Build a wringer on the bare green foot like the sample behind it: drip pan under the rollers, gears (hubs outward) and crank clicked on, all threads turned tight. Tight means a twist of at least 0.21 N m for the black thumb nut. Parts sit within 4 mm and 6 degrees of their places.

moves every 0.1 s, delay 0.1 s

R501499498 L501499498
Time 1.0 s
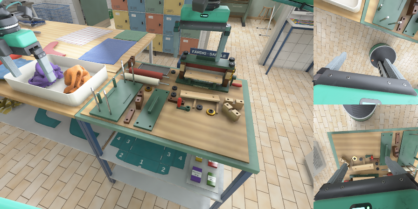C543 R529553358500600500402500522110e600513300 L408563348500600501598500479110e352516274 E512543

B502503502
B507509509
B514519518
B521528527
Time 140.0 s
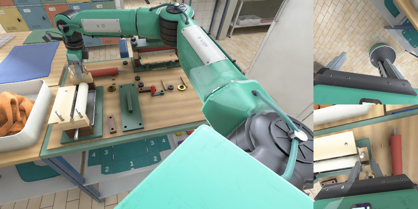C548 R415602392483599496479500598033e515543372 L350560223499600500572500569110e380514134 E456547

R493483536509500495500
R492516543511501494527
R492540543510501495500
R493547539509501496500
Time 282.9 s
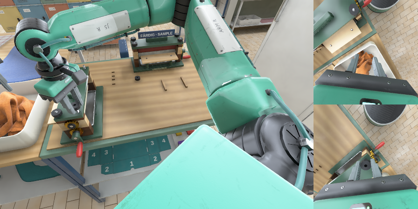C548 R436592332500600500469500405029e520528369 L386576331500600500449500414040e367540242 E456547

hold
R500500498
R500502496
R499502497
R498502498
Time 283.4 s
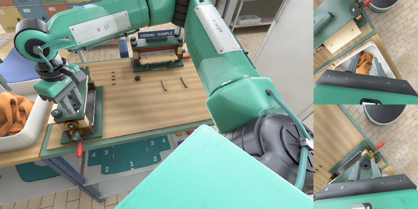C548 R435592332500600500469500405029e520528369 L386576331500600501449500414040e366540241 E456547

R498502500
R499501502
R501499502500500501500
R503499502
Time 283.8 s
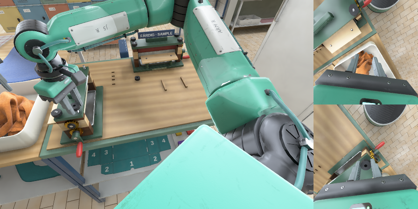C548 R435593332500600500469500405029e519529370 L386576331500600501449500414040e366540242 E456547

R504499501
R504499500
R504499498
R504499497
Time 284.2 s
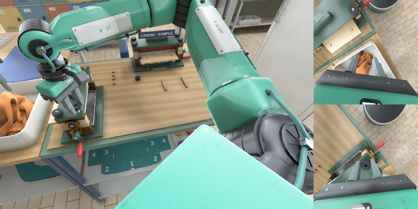C548 R436593332499600500469499405029e521529370 L386576331500600501449500414040e367540242 E456547

R502499496
R501499496
R501499497
R501499499
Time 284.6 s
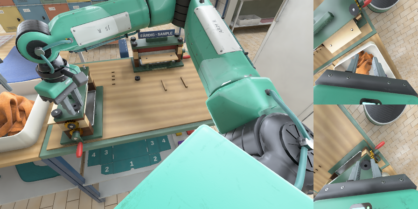C548 R435593332499600501469500405029e520529369 L386576331500600500449500414040e367540241 E456547

hold
R501499500
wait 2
R501499499
hold
R500498498
R499499498
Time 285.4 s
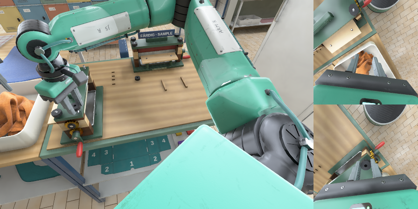C548 R435593332499600500469500405029e520529370 L386576331500600501449500414040e366540242 E456547

R499502498
R500504499
R500505499
R500505499
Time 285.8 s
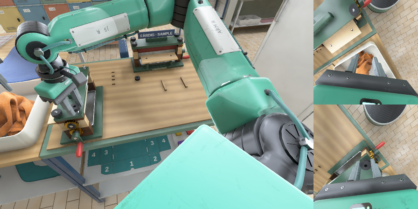C548 R435594332499600500469500405029e519529370 L386576331500600501449500414040e366540241 E456547

R500505499
R500503499
R500501498500500501500
hold
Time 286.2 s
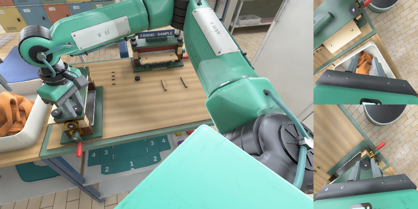C548 R435596332500600500469500405029e519530370 L386576331500600500449500414040e366540241 E456547

hold
R500499499500500500500
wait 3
R500499499500500500511
hold
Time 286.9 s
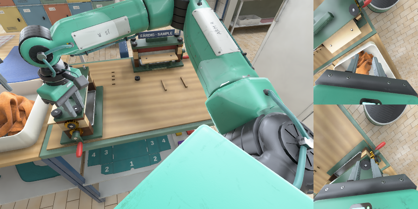C548 R435596332499600500469500405030e519531370 L386576331500600501449500414040e366540242 E456547

hold
hold
L502499499500498500504
L507500499500487500500
R501496499 L512501499500474500500
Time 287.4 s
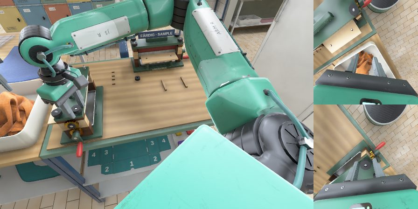C548 R435596332500600500469500405040e519531370 L386576331500600500450500413043e367540242 E456547

R503481503500501501500 L516501499500464500500
R506467510500504501500 L518501499500458500500e503497503
R514473530500513500500 L520501499500457500500e504496505
R523491549500520500500 L520501499500457500500e504497505
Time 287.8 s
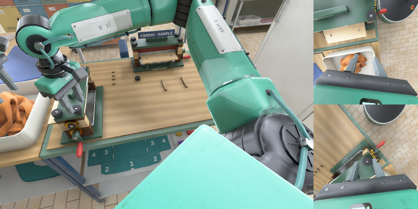C548 R436589334499600500467500406040e522528370 L392577331500600500495500400044e367540243 E456547

R528509560500524500500 L520502500500457500500e504498505
R528520562500525500509 L520502500500456500500e505497507
R527525559500524500500 L519501499500457500500e505498507
R526526559500523500500 L518501498500457500500e505497506
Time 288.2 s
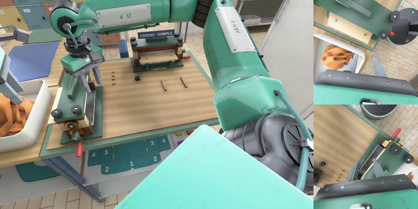C548 R446591356499600500439499421045e538531372 L399578331500600500554501416044e368538244 E456547

R527525559500523500500 L518501498501456500500e505498507
R527525559500524500500 L519501499501456500500e505497506
R526525558501524499500 L519502499500457500500e506496507
R526526558501524499500 L518502498500456499500e506495507
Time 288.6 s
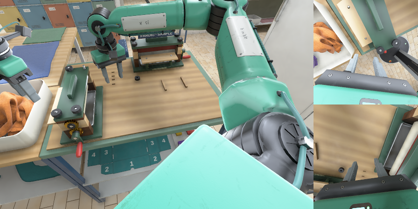C548 R457601381499600499416499445049e550538374 L407579331499600501593501463044e370537246 E456547

R526525558501523500500 L518501498500457499500e506494506
R525524556500523500500 L518502498501457500500
R523521551500521500500 L519502498500457500500
R519518541501517500500 L519501498500457500500
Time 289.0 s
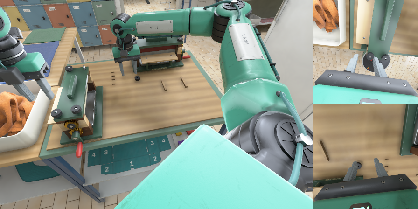C548 R469613406500600500403500477049e555544374 L415580331499600501597501524044e373534248 E456547

R511510524501510500500 L518501498500457500500
L519502498501456500500e508492507
L518502498501457500500e509491507
L518501498501457500500e509492507
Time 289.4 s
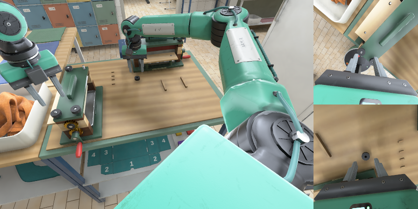C548 R474618418500600500400500493049e555547374 L422581331499600500565500576044e375531251 E456547

L519502498500457499500e509494508
L519502499500457499500e510492508
L517501499500461500500
L514501498501466500500
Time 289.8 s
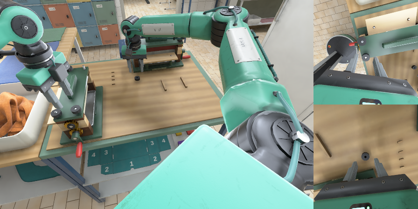C548 R474618418500600500400500493049e555547374 L430582331500600500509500600044e379527253 E456547

L509500498501479500500
hold
hold
R500499499
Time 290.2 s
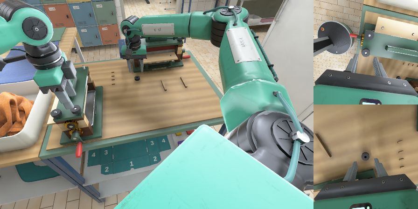C548 R474618417500600500400500493049e555547374 L434583331499600501477499597044e381525255 E456547

hold
hold
R500513498
R500528498e495509501
R501532498e492510502
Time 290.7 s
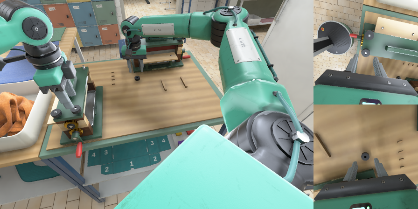C548 R474620418499600500400500493049e555548375 L434583331499600501477499597044e381525255 E456547

R500522499
R500513498
R500505498
hold
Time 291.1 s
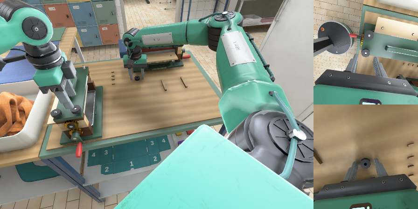C548 R474631417500600500400500493049e554551375 L434583331499600501477499597044e381525254 E456547

hold
R500498499500500500460
R500499499500500500460
R500499499500500500460
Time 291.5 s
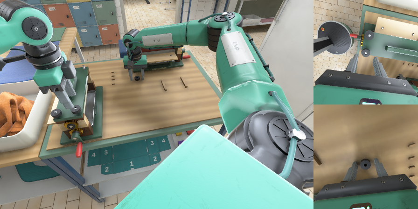C548 R474631417500600500400500493049e553551375 L434583331499600501477499597044e381525254 E456547

R500499498500500500490
R500499498500500500490
R500499498500500500490
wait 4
R498483498500506500500 L500510498
R496468496500513500500 L500521498
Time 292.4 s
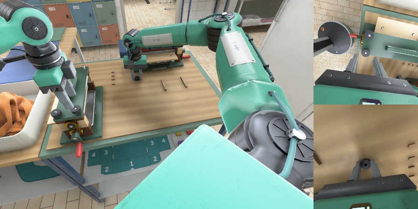C548 R474631417500600500400500493028e553551375 L434583331499600501477499597044e381525255 E456547

R490468494500525500500 L500526498
R486478491500536500500 L500524498
R483484491500542500500e484492501 L500515498
R483486491500542500500e484489500 L500505499500500500460
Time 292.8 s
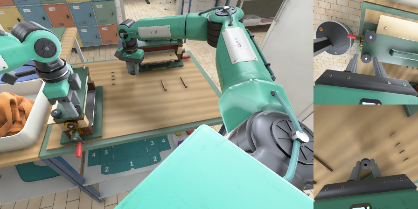C548 R469620415500600500406500533028e552547375 L434593331499600500477499597044e380530256 E456547

R483486490500542500500 L500499499500500500460
R483485490500543501500 L501499498500500500464
R483485490500542501500
R484485491499542500500
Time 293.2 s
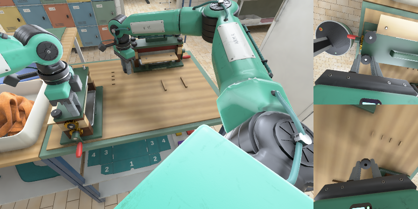C548 R462615412499600500442500581028e547543375 L434594331499600500477499597028e380531256 E456547

R483485491499542500500
R484486491500542500500e483489498
R483486489500543500500
R484485490500543500500
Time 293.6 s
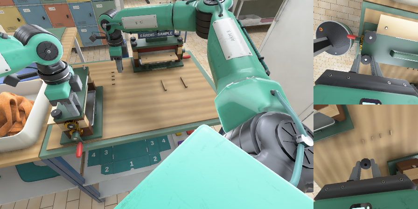C548 R455609409500600500498500600028e542540374 L434594331499600500477500597028e380531256 E456547

R484485490500543500500
R484485491500542500500
R483485490500543500500
R484485490500543500500e481489496
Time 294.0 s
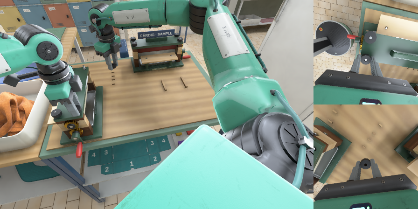C548 R448604405500600500556500583028e536535373 L434594331499600500477500597028e380531256 E456547

R484485490500542500500e481488495
R484484490500543500500
R484485490500543500500
R483485490500543500500
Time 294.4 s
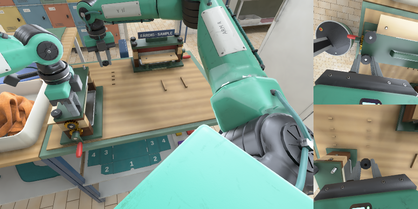C548 R442598402500600500594500535028e530530371 L434594331499600500477500597028e380531256 E456547

R483485490500542500500
R483485490500543500500
R484485490500542500500e480489492
R484484490500543500500e479488491
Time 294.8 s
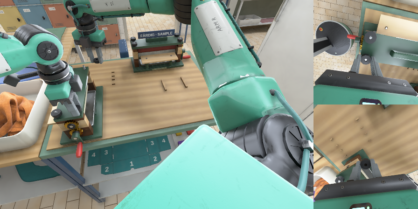C548 R434592399500600500597500475028e523526369 L434594331499600500477500597028e380531256 E456547

R484484490500542500500e479489491
R484485490500542501500e480490491
R483488490500543501500
R484494490500541500500
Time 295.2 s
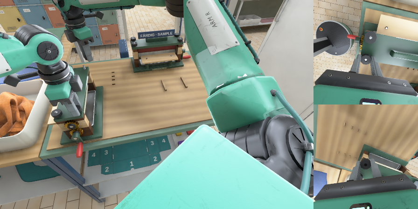C548 R427586395499600500565500424028e516520365 L434594331499600500477500597028e380531256 E456547

R486504492499536500500
R489513493500528500500
R494511495500516500500
hold
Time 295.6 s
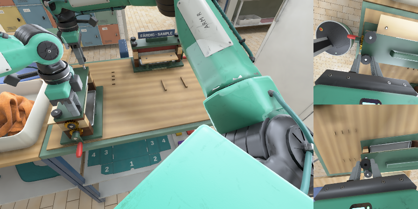C548 R422589393500600500523500403028e510519363 L434594331499600500477500597028e381531256 E456547

hold
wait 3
R501499498
R501499498500501500500
hold
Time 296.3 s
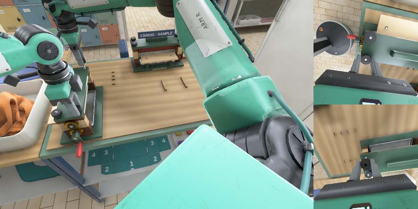C548 R422590393500600500522500402028e510520363 L434594331499600500477500597028e381531256 E456547

hold
hold
R501500498
R502502497500501500500
R502504497
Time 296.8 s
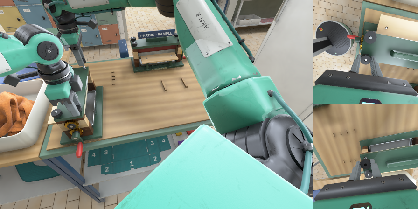C548 R422590393500600500521500402028e510520363 L434594331499600500477500597028e381531256 E456547

R501504498
R500504498
R500504498
R500504498
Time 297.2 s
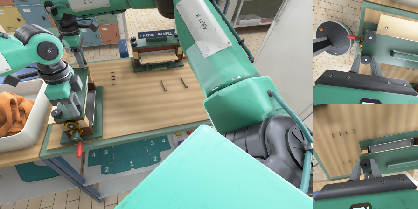C548 R422592392500600500520500402028e510520363 L434594331499600500477500597028e380531256 E456547

R500507498
R500499498 L500499498
hold
hold
